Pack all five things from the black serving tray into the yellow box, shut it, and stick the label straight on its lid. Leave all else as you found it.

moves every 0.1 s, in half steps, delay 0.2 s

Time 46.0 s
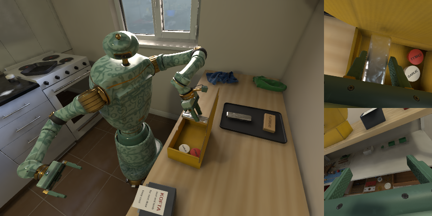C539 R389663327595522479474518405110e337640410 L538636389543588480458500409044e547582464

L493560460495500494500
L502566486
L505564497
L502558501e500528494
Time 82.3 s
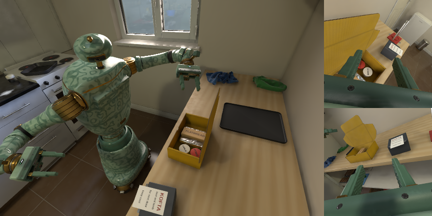C539 R399618323599515502498525403055e311635381 L526594394500536407403479491062e512598512

hold
hold
hold
R500498500
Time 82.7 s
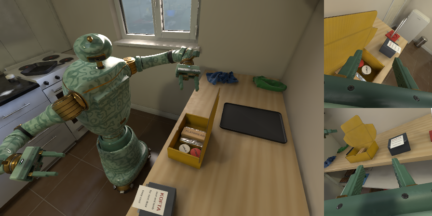C539 R399618323599515502498525403055e311635381 L525594394498537407402479494062e512598512

R506494502501498496500
R515488506500494492500e501502490
R524480509502492486500e503502482
R532472512506488481500e506506473
R540466514507486475500e508506467
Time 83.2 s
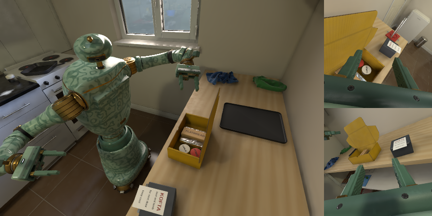C539 R402617324599511505502525403055e311636379 L525594394498537407402479494062e513598512

R545458516511484470500e509508463
R547452518516482467500e513508456
R549448517520482466500e517510451
R552446514525482466500e521508444
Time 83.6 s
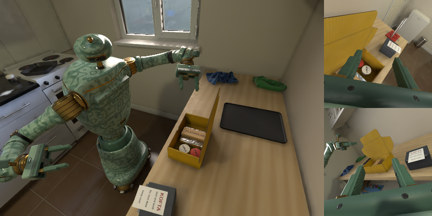C539 R411609327598491516519530406055e313637372 L525594394498537407402479494062e513598512

R555446510531482467500e525506438
R558452507536482471500e530502434
R561460504540484478500e532498434
R569470500546486487500e536496434
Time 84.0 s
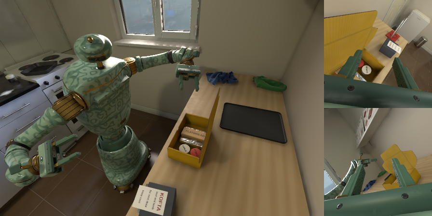C539 R423597330590463525540541418055e317638360 L525594394498537407402479494062e513599512

R580484497549488496500e543496432
R593504494546490505500e550494429 Le499492502
R607526498539496516500e559492428
R612544502526502526500e566496434
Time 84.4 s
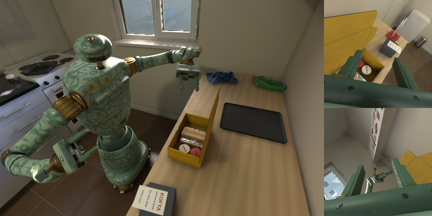C539 R439592329584449520552562441055e325637345 L525594394498537407402479494062e513599512

R605550506504508530500e565500444
R591546504485514529500e562502454
R579540503474516526500e558500461
R568534504465514525500
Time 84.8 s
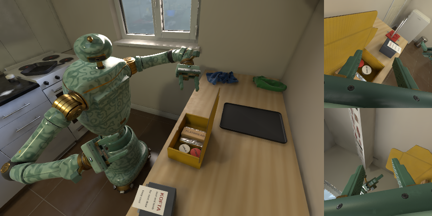C539 R462601330592462512538576448055e339636330 L525594394498537407402479494062e512597512

R561534506463510527500
R555534504461510526500
R550534500458508527500e544482471
R542532498457506527500e542476473
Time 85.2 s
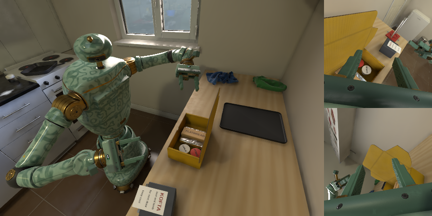C539 R477609331598482510520566428055e351636322 L525594394498537407402479494062e512597512

R534530498457504527500e535472475
R525528493459504525500e529470479
R518526489462504524500e524470482
R512524487464502523500e521472485
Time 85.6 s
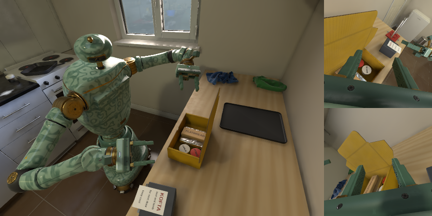C539 R486616330600504508505543410055e360632317 L525594394498537407402479494062e512598512

R509522484467502521500e519474487
R505518485469502520500e514476489
R502516486474500517500e511476491
R500512487479500515500
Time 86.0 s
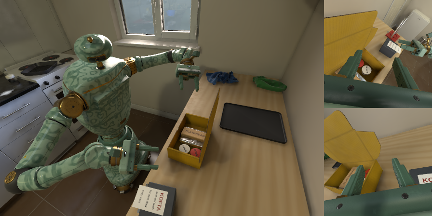C539 R489622327598522502498518402055e365626314 L525594394498537407402479494062e512598512

R498510487484500512500
R499506489487500509500
R498502493491500503500
hold
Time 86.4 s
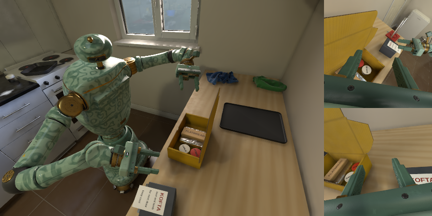C539 R489624324595532498497503400055e367622312 L525594394498537407402479494062e512598512

R498500501499500502500
hold
hold
hold
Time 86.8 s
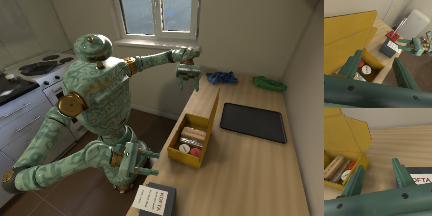C539 R488625323594533497497500400055e367622312 L525594394498537407402479494062e512598512

R500498500
R513496500501498504500 L507508511504498499500
R537490503502490515500 L522524532515492498500
R554486508501484523500 L540538547523488499497
R562484510500480527500 L557546554527486500500
R562484510502480528500 L569548554529486500500
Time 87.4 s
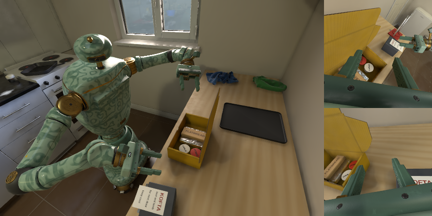C539 R492624323592538500499501400055e373623311 L527597397500542409403480490062e512597514

R562482510502480528500 L579546549529486500500e498484499
R560482508502480530500 L584546540529486500497
R560480508502482530500 L588542533528486498500
R558482507500482527500 L586538526523488499500
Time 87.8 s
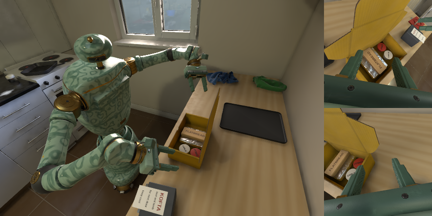C539 R506621325582556514514503401055e396621312 L542607408509559420404483477059e511595516

R555484506501482525500 L578530519519490499500
R540486506501488519500 L555520512515494498500
R518492503500496508500 L524508505507496498500
R501496498
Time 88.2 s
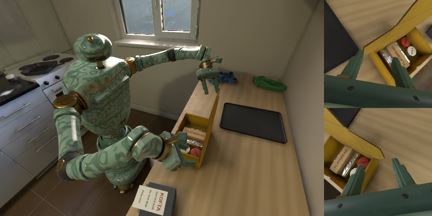C539 R519617326565572526528509404055e419612318 L561615414515572433407488466056e513594509

hold
hold
hold
R514518510500500500500 L501518484
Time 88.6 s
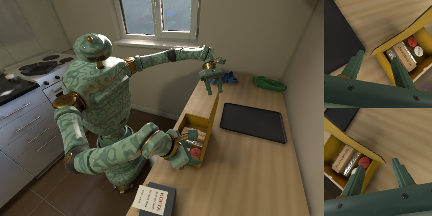C539 R521616327562574527529510405055e423609320 L563616415517574435407490464056e513594507

R526536518 L503536468
R532542520 L506544464
R528536517 L505538468500500500497
R518528518496504499500 L499528477501496496500e502504486
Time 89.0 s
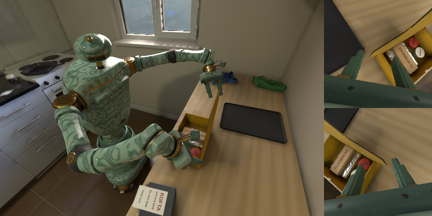C539 R524620329561574527529510405055e425611322 L564621411517574435407490464056e514596504

R506520516494510498477 L492522485502488494479
R491510516490520497500 L480512496503480490500
R478504517487526496472 L471502506506474487493
R476500526490530497500 L465498504505470491500
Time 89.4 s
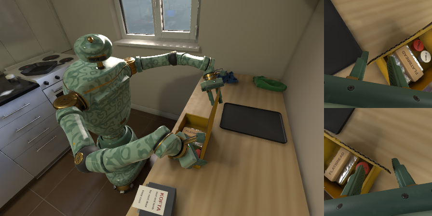C539 R529627332563574523526508404053e427614324 L564628406521575437408492461032e514597501

R481498530494534498495 L466496496502466494494
R485498529498536499500 L469498493501464498500
R490498528500536500496 L469498491500462500496
R494498527500538500500 L472498488500462500500
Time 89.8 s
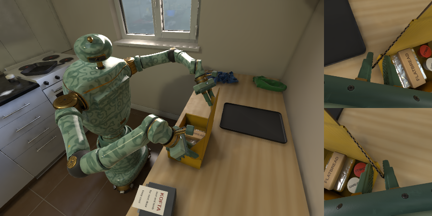C539 R524628336567574502503500400021e422615320 L559628407539574446419500441020e513593505

R495498530500538500496 L475498484500462500496
R500498529500538500500 L478498483500462500500
R502498528500538500500 L479498479500462500500
R507500527499538502500 L482498476501462498500e490468436
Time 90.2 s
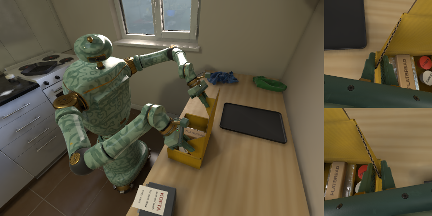C539 R523627341565574484476500403013e425613322 L553628405553574459439500421013e513587499

R507500525499536502500 L484498476501464498500
R506498516500522500500 L489496486500476500500
R500498508500508500500 L495498496
hold
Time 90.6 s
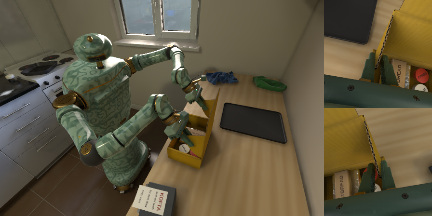C539 R524628347558574467450500413013e434609328 L550628400563574474462500407013e511582486

hold
R499496502500500500487 L498498499500500500487
hold
R499498502
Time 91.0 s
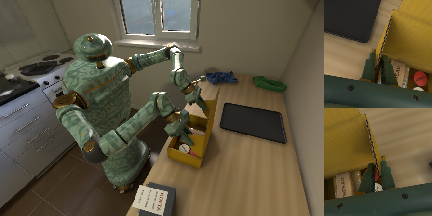C539 R524628348557574465447500415013e435609329 L549628400563574477466500406013e511581484

hold
hold
hold
R491504508492498485509 L489506503494502486509
R482512511486498471500 L481514509488502471500
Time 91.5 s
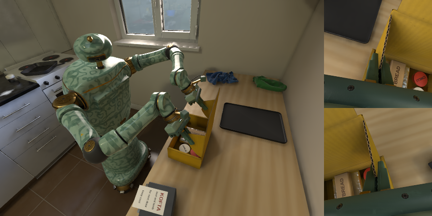C539 R524628347557574464447500415002e435609329 L549628400564574478467500406002e511581484

R476518512483498466500 L476518512483502466500
R478520512483498466500 L478520510483500466500
R480522511483498466500 L481524509485500466500
R483526509484498468500 L483526509485502466500
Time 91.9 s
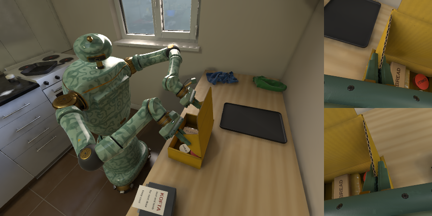C539 R520630349571557458447503415003e430614326 L546631402577557471466498406003e512583488

R483528509483496468500 L485528510487504467500
R483528508482494470500 L487528509489506467500
R486528504479488473500e469520486 L491528510491510466500
R487526500479486479500 L495524509497514468500
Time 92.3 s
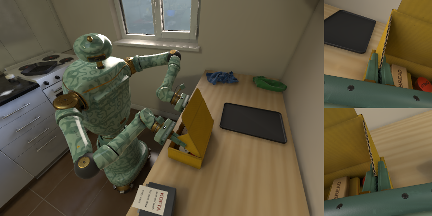C539 R517635350583530453450505414003e423624323 L542636404588531464463496407003e513591488

R492518500487490488500 L498516506499510481500
R498508501
L500502500
hold
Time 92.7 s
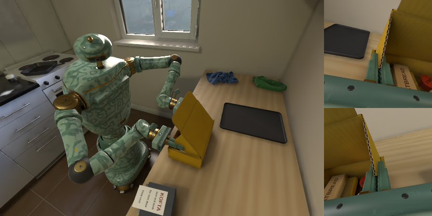C539 R515639350589512457456500410003e417627321 L541640405589513456456500410003e514599489

R499502502499498502490 L500502500502500501513
hold
hold
hold
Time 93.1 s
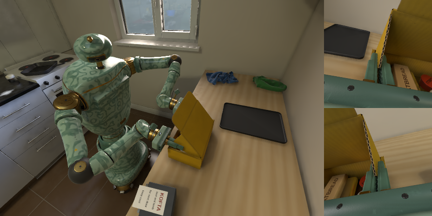C539 R515639350589513457456500410002e417627321 L541640405589513456456500410016e514599489

L494496505
L470492516e500500506
L443488529e502508515
L437482544506502502503e502498530
L450478554513506506506
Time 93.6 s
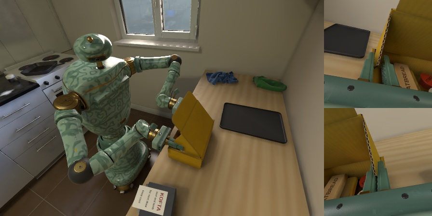C539 R515639350589513457456500410002e417627321 L538640406589514456456500410016e514599490

L493472558522514511500
L533470558533520514506
L546462543539524516500
L542456521539524518505e462434585
